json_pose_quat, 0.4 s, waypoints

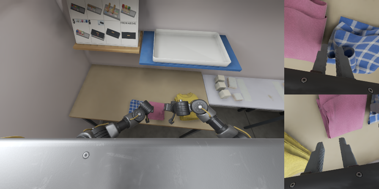R 423 -187 890, 38 14 -91, 10 98 19, 30. L 453 -29 799, 34 -2 -94, 11 99 2, 17. Base. Head 0 60. Camera 117 0 1620, 50 0 -87, 0 -100 0
{"right": {"position": [0.423, -0.187, 0.890], "rotation": [0.191, 0.067, 0.976, 0.083], "gripper": 0.030}, "left": {"position": [0.453, -0.029, 0.799], "rotation": [0.173, 0.058, 0.983, 0.001], "gripper": 0.017}, "base": [0.000, 0.000, 0.000], "head": [0.001, 1.048]}

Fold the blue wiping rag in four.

{"right": {"position": [0.422, -0.186, 0.890]}, "left": {"position": [0.436, 0.038, 0.846], "rotation": [0.193, 0.125, 0.973, -0.027]}}
